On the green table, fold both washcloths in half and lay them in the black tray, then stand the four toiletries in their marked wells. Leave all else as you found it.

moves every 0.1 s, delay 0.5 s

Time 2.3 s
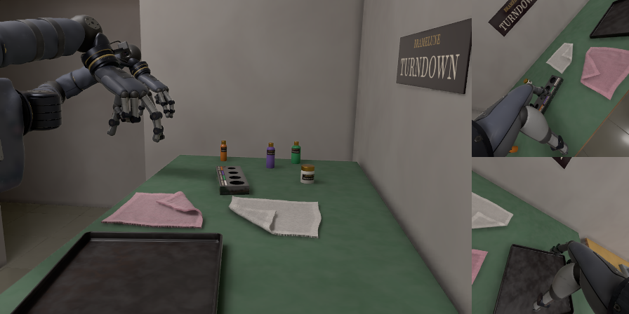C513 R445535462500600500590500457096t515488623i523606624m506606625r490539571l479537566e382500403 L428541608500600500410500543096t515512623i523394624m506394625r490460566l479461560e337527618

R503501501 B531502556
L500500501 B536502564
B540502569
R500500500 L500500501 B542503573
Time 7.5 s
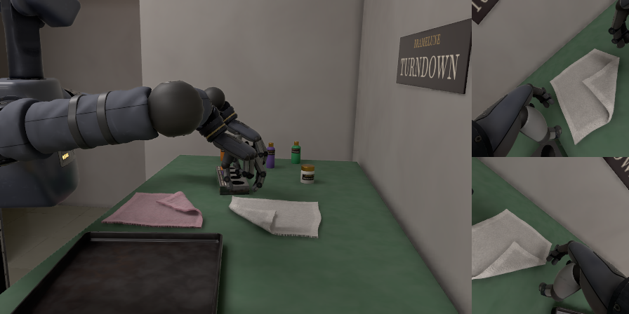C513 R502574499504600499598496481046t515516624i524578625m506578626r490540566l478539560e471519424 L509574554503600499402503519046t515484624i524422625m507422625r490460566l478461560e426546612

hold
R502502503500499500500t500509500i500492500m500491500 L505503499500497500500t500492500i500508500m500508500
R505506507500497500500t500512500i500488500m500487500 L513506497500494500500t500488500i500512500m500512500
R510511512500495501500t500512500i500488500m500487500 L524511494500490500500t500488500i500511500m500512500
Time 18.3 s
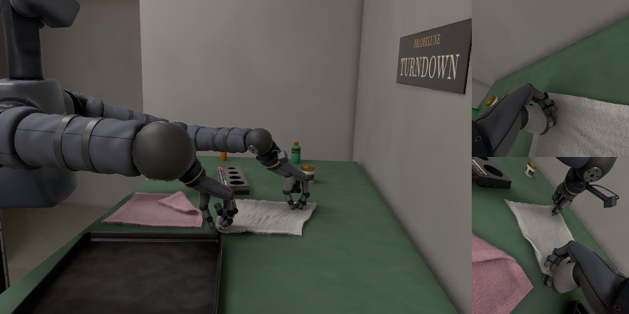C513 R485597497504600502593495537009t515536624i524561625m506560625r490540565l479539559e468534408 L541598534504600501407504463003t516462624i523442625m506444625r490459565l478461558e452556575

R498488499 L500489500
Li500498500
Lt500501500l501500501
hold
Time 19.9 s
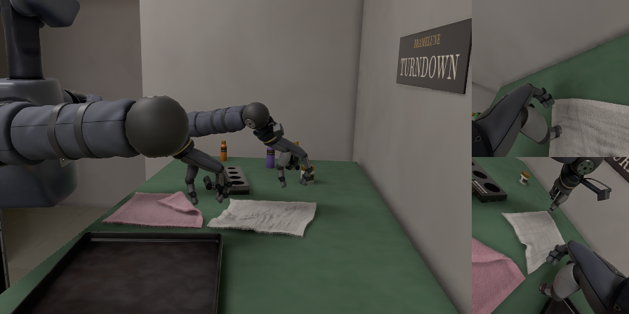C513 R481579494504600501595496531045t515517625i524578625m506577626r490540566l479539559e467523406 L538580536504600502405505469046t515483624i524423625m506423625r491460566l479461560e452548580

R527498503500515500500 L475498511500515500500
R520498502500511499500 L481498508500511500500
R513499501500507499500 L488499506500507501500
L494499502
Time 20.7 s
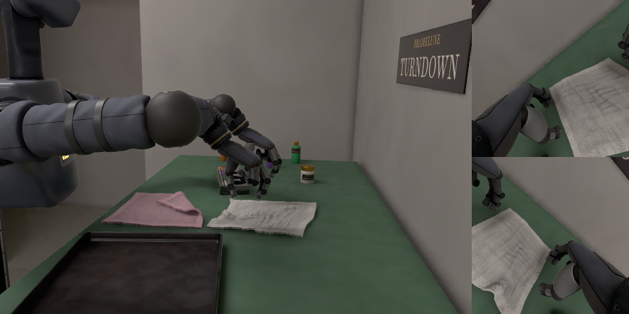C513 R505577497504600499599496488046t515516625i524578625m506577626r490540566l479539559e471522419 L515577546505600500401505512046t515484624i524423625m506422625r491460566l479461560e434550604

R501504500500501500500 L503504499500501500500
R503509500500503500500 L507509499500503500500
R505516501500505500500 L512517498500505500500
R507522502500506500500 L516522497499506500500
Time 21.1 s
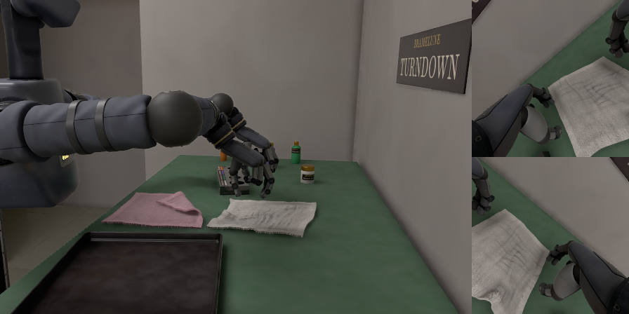C513 R506577497504600499599496485046t515516625i524578625m506577626r490540566l479539559e471523421 L514577546504600500401504515046t515484624i524423625m506422625r491460566l479461560e433550606

R507526502500506500500 L517525497499507500500e504508493
R506526501500506499500 L516526497500506499500e504507493
R504524501500504499500 L511525498500504499500
R502523501500502500500 L506523498
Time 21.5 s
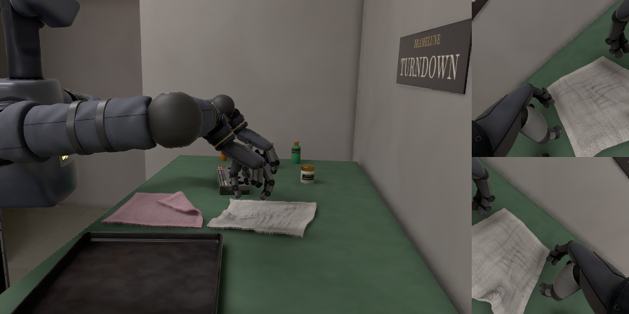C513 R507578497504600499598496483046t515516625i524578625m506577626r490540566l479539559e471523421 L515578546504600500402504517046t515484624i524423625m506422625r491460566l479461560e433551605

R501519500 L502519500500501500500
R500515499 L500515500
R500510500 L499510500
R499506500 L500505500
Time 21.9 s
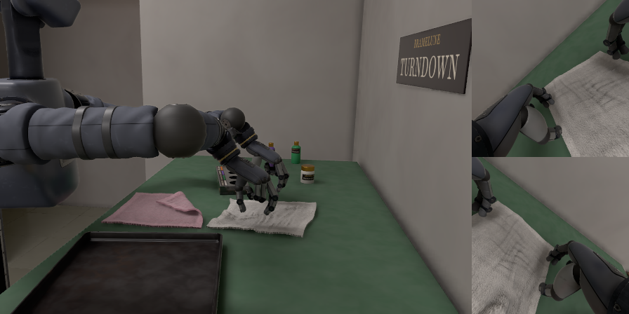C513 R510589498504600499596496474046t515516625i524578625m506577626r490540566l479539559e472529425 L522589545504600499404504526046t515484624i524423625m506422625r491460566l479461560e435554602

L500504500
L500504500
hold
Rt500498500 Lt501501501
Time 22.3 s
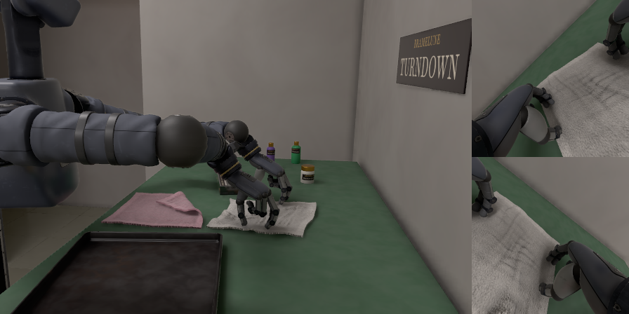C513 R510597498504600499596496472046t515516625i524578625m506577626r490540566l479539559e472533427 L524597544504600498404504528046t515484624i524423625m506422625r491460566l479461560e435558600

Rt500504500i500496500m500495500 Lt501496501i500504500m500504500
Rt500505500i500495500 Lt501495500i500505500m500505500
R501503500i500495500m500494500 Li500505500
Ri500495500m500494500 Lt501495500i500505500m500505500
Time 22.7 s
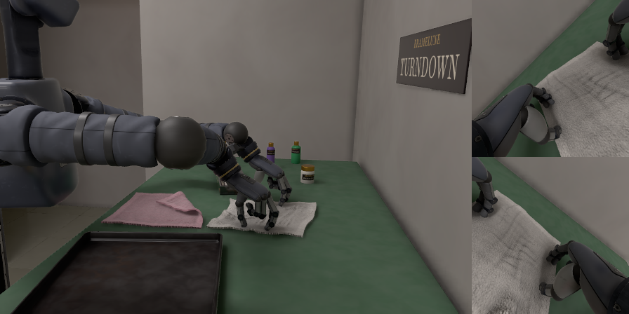C513 R510598498504600499596496472045t515517624i524578625m506578626r490540566l479539559e472534427 L524598544504600499404505528046t514484624i524423625m506422625r491460566l479461560e435558600

Rt500505500i500495500m500494500 Li500505500m500505500
Rt501505500i500495500m500494500 Li500505500m500505500
Rt501502500i500495500m500494500 Lt501494500i500506500m500505500
Rt501501500i500494500m500494500 Lt501493500i500506500m500505500
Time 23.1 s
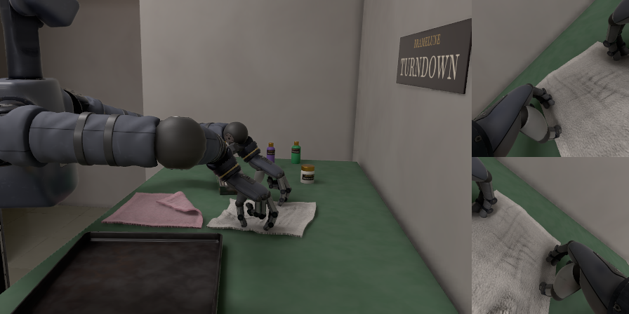C513 R510598498504600499596496472041t515518624i524575625m506574626r490540566l479539559e472534427 L523598544504600499404504528042t514482625i524426625m506425625r491460566l479461560e435558600

Ri500494500m500494500 Lt501498500i500506500m500505500
Ri500494500m500493499 Li500506499m500505500
Ri500494500m500493499 Li500506499m500505500
Ri500494500m500494500 Li500506500m500505500
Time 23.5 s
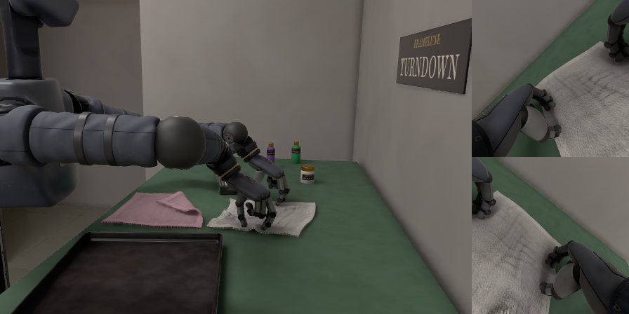C513 R510598498504600499596496472035t514518625i524569626m506568626r490540566l479539559e472534427 L523598544504600499404504528035t514482625i524431626m506431625r491460566l479461560e435558600

Ri500494500m500495500 Lm500505500
Ri500493500m500494500 Li500505500m500505500
Ri500493499m500494499 Li500506500m500505500
Ri499493499m500494500 Li500506500m500505500
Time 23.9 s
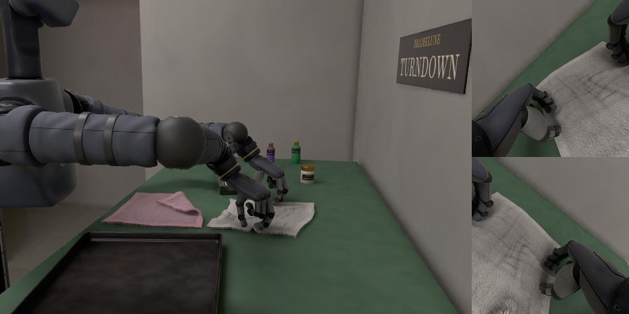C513 R510598498504600499596496472029t514518625i524562626m506561626r490540566l479539559e472534427 L523598544504600499404504528029t514482625i524438626m506437625r491460566l479461560e435558600

Ri499494499m500494500 Li500506499m500506500
Rt501509499i499498499m500498499 Li499506498m500506499
Rt501519497i498494498m499494496r500500498l500500498 Lm500506499
Rt502527494i498492497m499491494r500500497 Lt501488498m500502498
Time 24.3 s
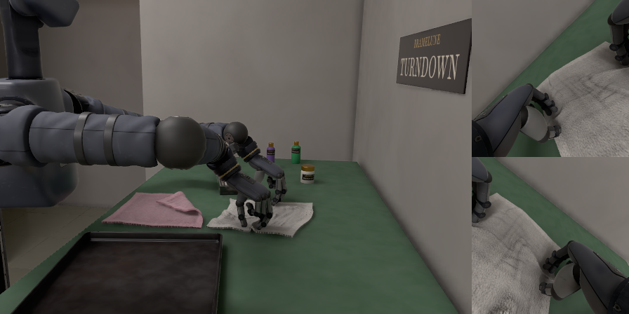C513 R510598498504600499596496472022t515517625i524555626m506555626r490540566l479539559e472534427 L524598544504600499404504528024t514482625i524444626m506443626r491460566l479461560e435558600

Rt502527493i498492496m499490495l501500497 Lt502480496i498505498m499504497r500499498l500500498
Rt503522494i497492496m498491496r500500497 Lt503473493i497508496m499507495r500500497
Rr500500497l501501498 Lt502477494i497508497m499507496l500500497
Rt503522494r500500497l500500498 Li498508497m499507497r500500497
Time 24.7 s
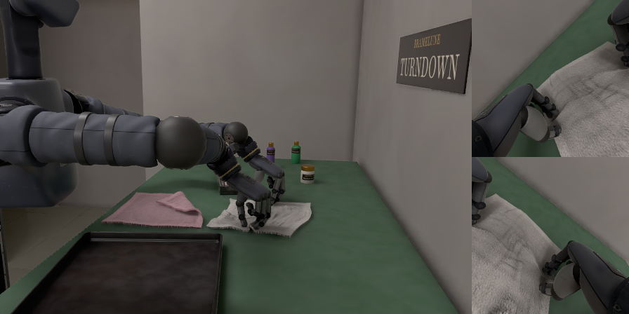C513 R510598498504600499596496472015t515518625i523547625m507549626r490540566l479539559e472534427 L524598544504600499404504528017t514482625i524451625m506449626r491460566l479461560e435558600

Ri497490496r500500497l500500498 Lt502481494i498509496r500500497l501500498
Rt503522493l500500498 Lt502480494m500507497l501499498
Rr500501497l500501498 Lt502479494m502507497r499500497l501499498
Rl500501498 Li496507497l500500498
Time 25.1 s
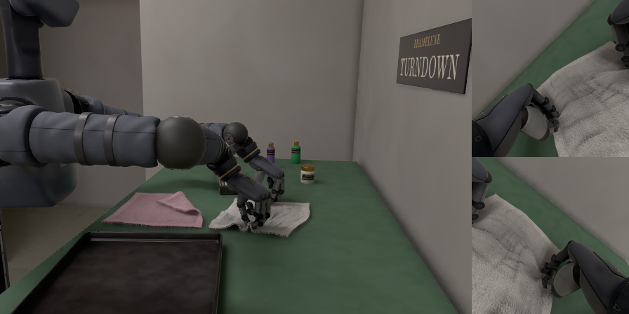C513 R510598498504600499596496472002t514528624i524545624m507546624r490540563l479539556e472534427 L523598544504600499404504528002t515471623i522455624m506454623r491460564l479461558e435558600

Lr500499497l500500498
Rr499501499l500501499 Lt502479493m502507496r500499498l500500498
Rl500501499 Lr500499498l500499498
Rr499501499 Lr500499499
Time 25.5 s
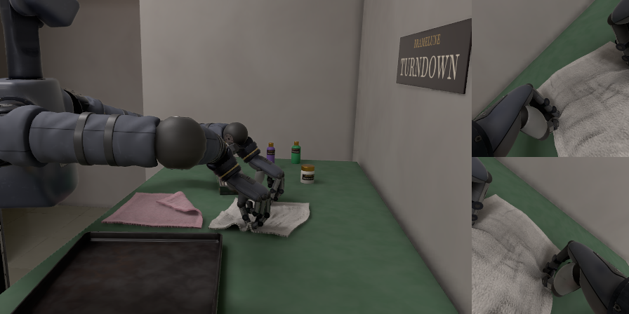C513 R510598498504600499596496472002t514529624i521547624m507546624r491540559l479540554e472534427 L524598544504600498404505528000t515471623i525456624m503456623r491460561l479460555e435558600

Rr500501499 Lt502478493l500499499
Rr500502499 Lr499498499l500499499
hold
hold
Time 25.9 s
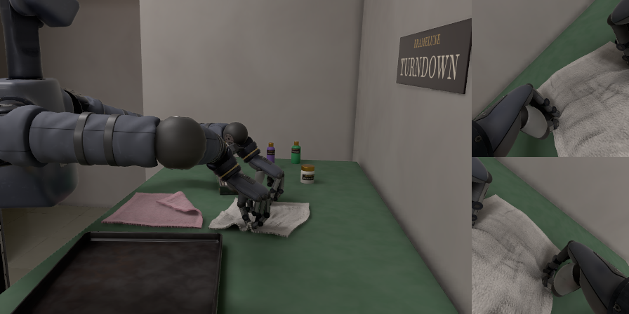C513 R510598498504600499596495472002t514529624i520547624m507546624r490541557l479541552e472534427 L523598544504600498404505528000t515470624i525456624m503456623r490459558l479460553e435558600

R500500499 L501500501
R500496499 L501496501
R501487499t503522493 L501487501
R500477500 L500476500
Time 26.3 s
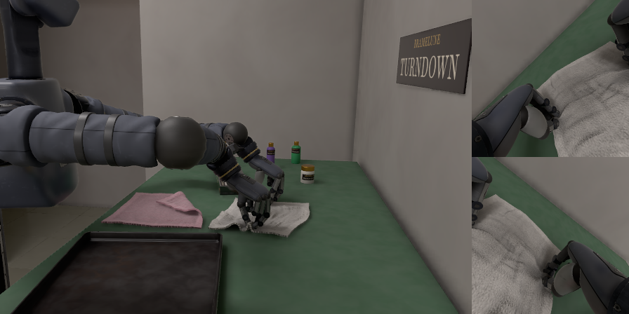C513 R510598498504600499596495472002t514529624i520547624m507546624r490543556l478542551e472534427 L523598544504600499404505528000t515470624i525455624m504456624r490458556l478458551e435558600

R499466499 L500465500
R499459498 L500459501
R500454498 L501455502
R499453498 L500453502e506476501
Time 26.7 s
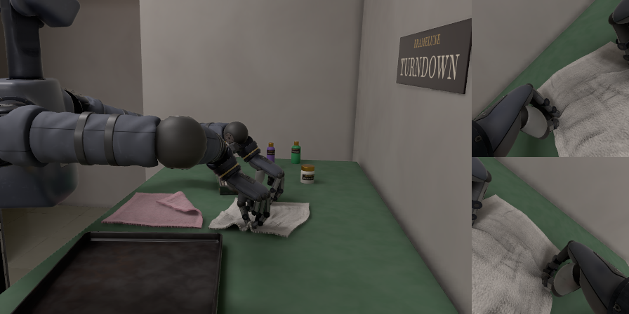C513 R510597498504600499596496472002t514529624i520547624m507546624r490543556l478542551e472533427 L524597544504600499404504528000t515470624i525455624m504456624r490457556l478458551e435558600

R499454498 L500453502
R499458498 L500458502
R500468499 L500468501
R500480499 L501479501
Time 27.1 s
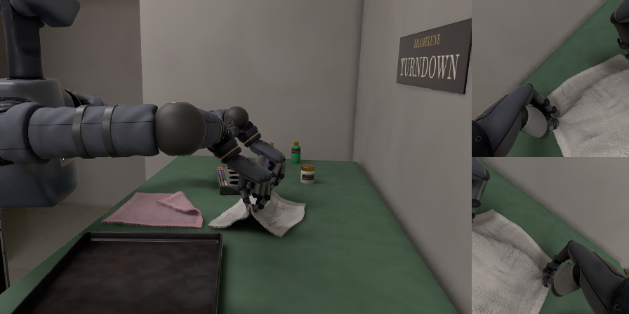C513 R510584498504600499596495472002t514529624i520547624m507546624r490543556l478542551e472526425 L524584545504600499404505528000t515470624i525455624m504456624r490457556l478458551e436552601

R500491500 L501491500
R500497500 L500497500
hold
hold
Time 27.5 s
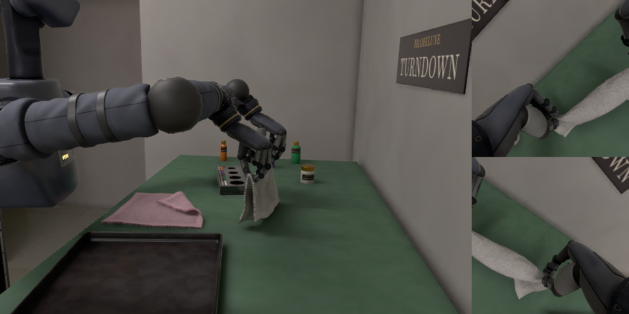C513 R510564497504600499596495472002t514529624i520547624m507546624r490543556l478542551e470516424 L524565546504600498404505528000t515470624i525455624m504456624r490457556l478458551e439543601

hold
hold
hold
B494500493
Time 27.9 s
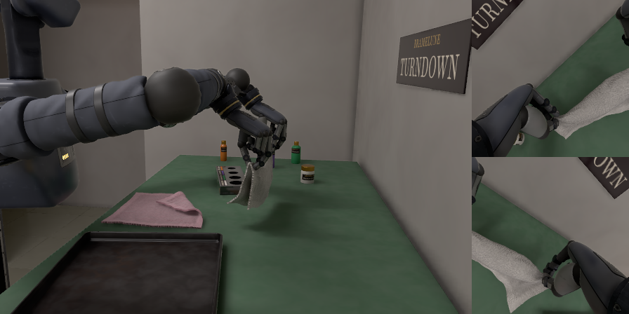C513 R510559497504600499596496472002t514529624i520547624m507546624r490543556l478542551e470513424 L524559546504600498404504528000t515470624i525455624m504456624r490457556l478458551e440541600

B481500479
R498499498 L498499498 B466501461
R495497496 L495496496 B454502446
L494495495 B445503437
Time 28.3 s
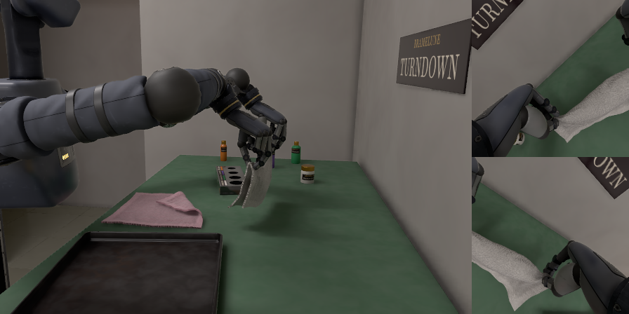C513 R510559497504600499596495472002t514529624i520547624m507546624r490543556l478542551e470513424 L524559546504600499404504528000t515470624i525455624m504456624r490457556l478458551e440540600

R496497498 B441504435
B443503436
R501501501500501500500 B449503444
Rt504522493 B459502455
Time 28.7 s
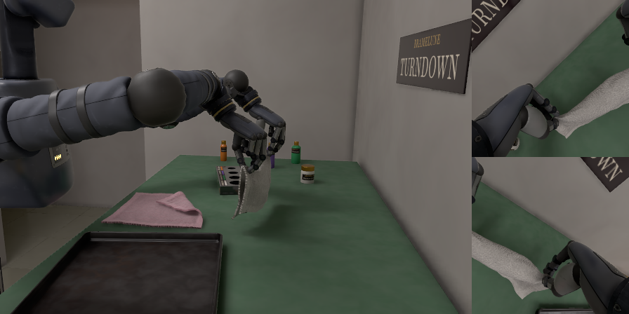C513 R504560489503600498594496467002t514529624i520547624m507546624r490543556l478542551e459513418 L521560537503600498406504533000t515469624i525455624m504456624r490457556l478458551e439541595

R501501501 L501501501 B472501470
R502501501 B488500488
R505502503 L504503503
hold
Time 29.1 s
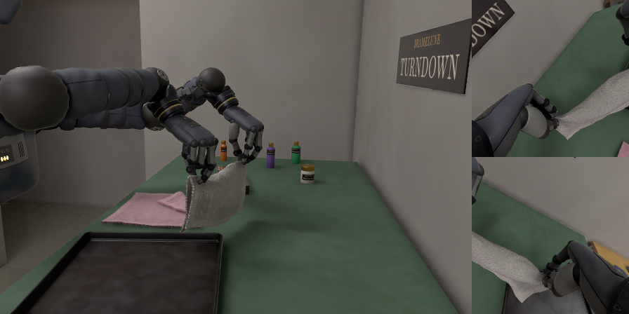C513 R475559461504600498586495449002t513529624i520547624m507546624r490543556l478542551e419513400 L501559504504600498414504551000t515469624i525455624m504456624r490457556l478458551e434541578

hold
R497498499
hold
hold
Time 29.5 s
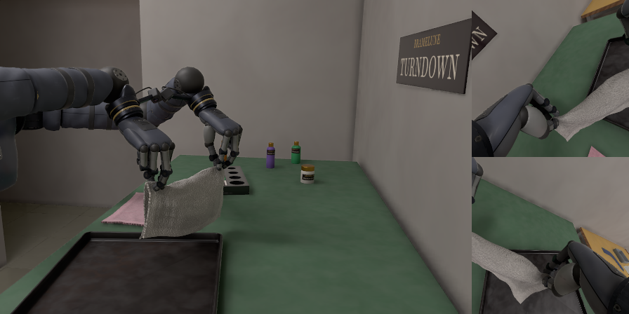C513 R458558450504600498580495440002t513529624i520546624m507546625r490543556l478542551e397514395 L489558491504600497420505559000t515469624i525455624m504456624r490457556l478458551e430541571

hold
hold
hold
hold
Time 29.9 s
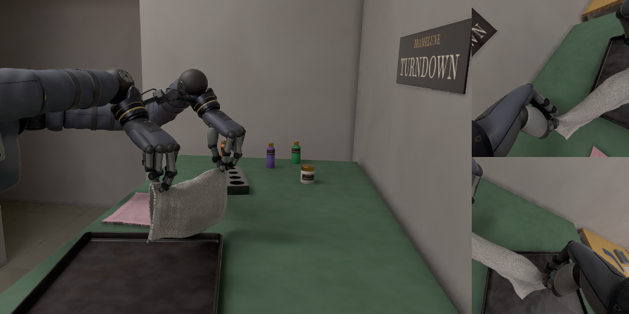C513 R460559450504600497580495441002t513529624i520546624m507546625r490543556l478542551e398513396 L490559492503600497419504559000t515469624i525455624m504456624r490457556l478458551e430541571

hold
hold
hold
hold
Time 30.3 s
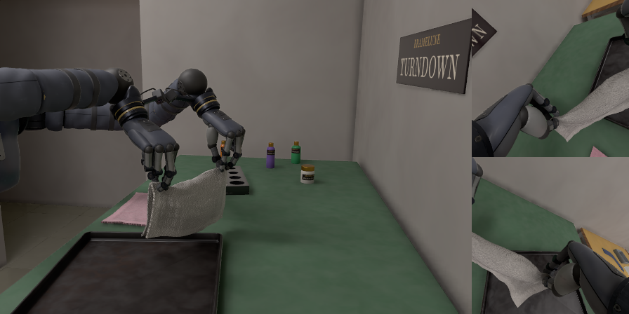C513 R461559450504600497580496441002t513529624i520546624m507546625r490543556l478542551e398513396 L491559492503600497419504559000t515469624i525455624m504456624r490457556l478458551e430541571

hold
hold
hold
hold
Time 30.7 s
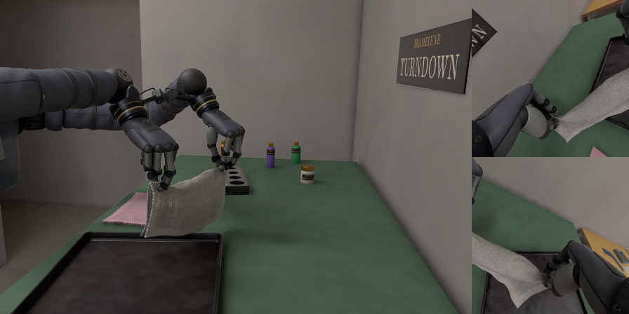C513 R460559450504600497580495441002t513529624i520546624m507546625r490543556l478542551e398513396 L490559491503600497419504559000t515469624i525455624m504456624r490457556l478458551e430541571

hold
R496500495500498500500 L493499497500498500500
R491500489500496500500 L486499493500496500500
R484499479500493501500 L474499486501493500500
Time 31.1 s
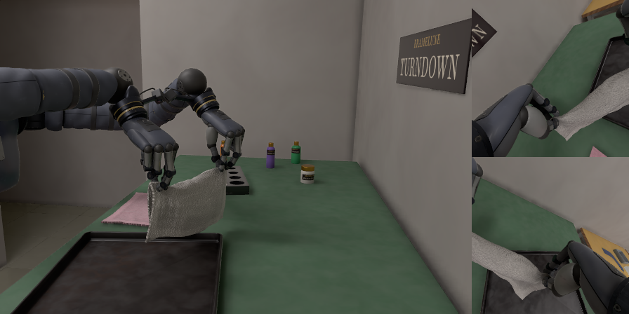C513 R460559450504600497580495441002t513529624i520546624m507546625r490543556l478542551e398513396 L490559491503600497419504559000t515469624i525455624m504456624r490457556l478458551e430541571

R479499471501489501500 L463499481501490501500
R475500467501488501500 L456499477501488501500
R474500466501487501500 L454499476501487501500
R475499467500487501500 L454500476500487501500
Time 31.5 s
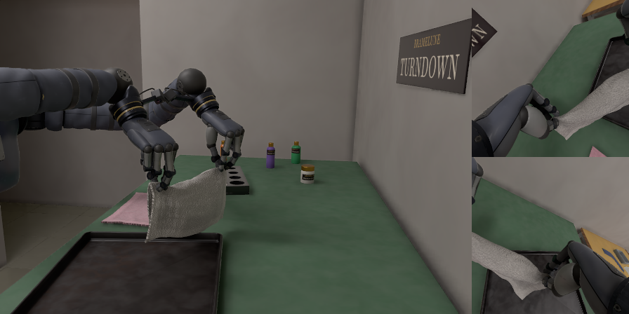C513 R460559450504600497581495442002t513529624i520546624m507546625r490543556l478542551e398513395 L489559491503600497419504558000t515469624i525455624m504456624r490457556l478458551e430541571

R475500467500487501500 L455500476500487501500
R475500468500488501500 L455500475501488501500e508491467
R475500468501488501500 L454499474501488501500e507477465
R476499469501488501500 L454499474500488501500
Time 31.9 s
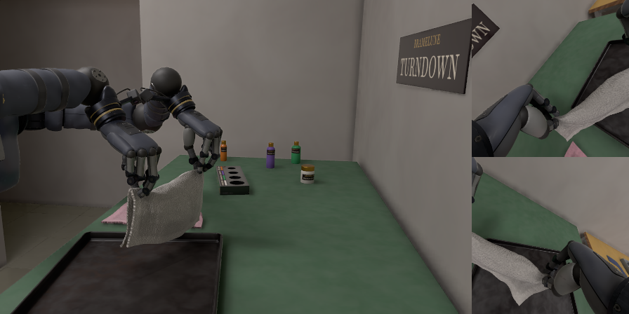C513 R452559439503600499588497453002t513529624i520546624m507546624r490543556l478542551e388515380 L475559484503600498411503546000t515469624i525455624m504456624r490457556l478458551e431541568

R476500471500488501500 L455500474500488502500
R478502472500488501500 L457503475500488502500e498451462
R481504474500489502500 L461504477500489501500e494435468
R487509480500491501500 L473508483500490501500e493459474
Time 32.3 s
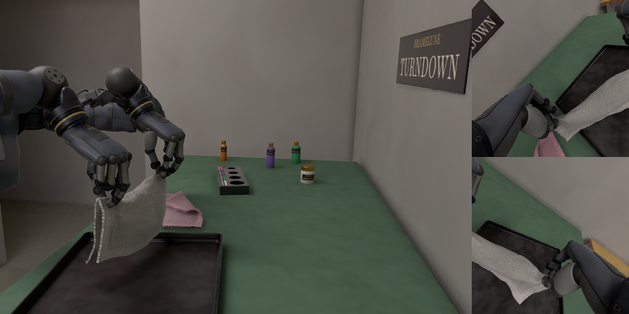C513 R441559424502600499596498471002t514529624i520547624m507546624r490543556l478542551e371518364 L456559473502600499404503529000t515469624i525455624m504456624r490457556l478458551e434539557

R497516487500494501500 L487516487500494502500e495483480
R512523494 L507522494500497502500e497488495
R523524498 L521523499e499495503
R528520500 L529520501e502504509
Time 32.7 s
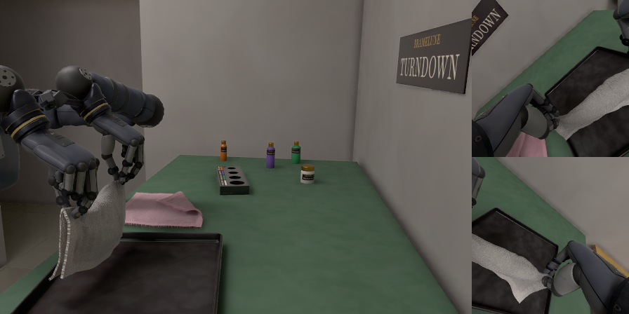C513 R431559412501600500599499489002t514529624i520547624m507546624r490543556l478542551e352522354 L436560462501600500401501512000t514469624i525455624m504456624r490457556l478458551e435527540

R530516500500500500500 L531516500
R531514499500500501500 L531513500500500501500
R532513499 L532512500
R533513499 L533514500
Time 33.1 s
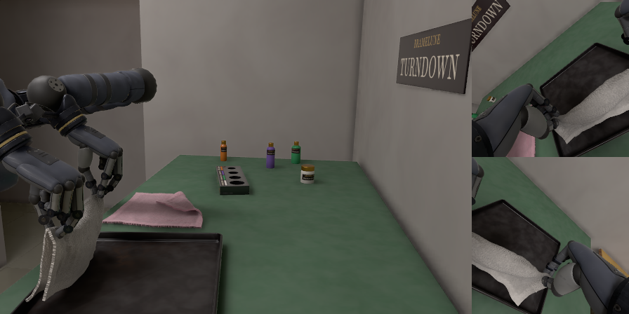C513 R429566405500600500600500498002t515529624i520547624m507546624r490543556l478542551e345526352 L430566456500600501400500502000t514469624i525456624m504455624r490457556l478458551e433514532

R532515500500500500500 L532515499499500500500
R530516500 L530516499
R529517499 L530517500500500501500
R529519499500500500500 L529519500
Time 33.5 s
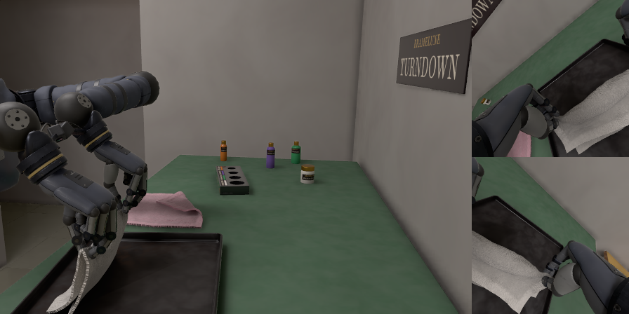C513 R442573405498600500600502499002t515529624i520547624m507546624r490543556l478542551e355528355 L443573456499600501400499501000t514469624i525456624m504455624r490457556l478458551e434517535

R528521500 L528520499
R527520500499500500500 L526521499
R524519499499500500500 L524519500
R519516500 L519516500
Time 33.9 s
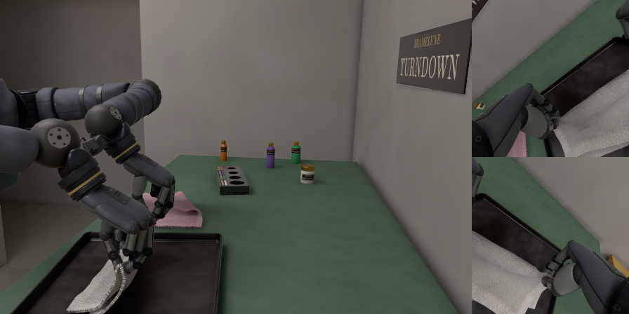C513 R456580405497600501600503499002t515529624i520547624m507546624r490543556l478542551e365530359 L457580456498600500400498501000t514469624i525456624m504455624r490457556l478458551e435522537

R515513500 L515513500
R510508500 L510508500
R506504500 L506504500
R503501500 L502502500
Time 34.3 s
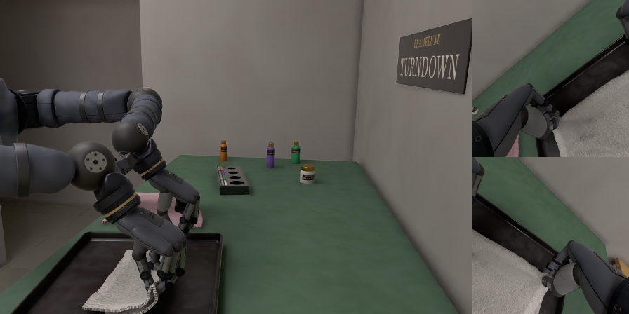C513 R468588405496600500600504499002t515529624i520547624m507546624r490543556l478542551e375534365 L469588455497600501400497501000t514469624i525456624m504455624r490457556l478458551e435529536

hold
hold
L500500500
hold
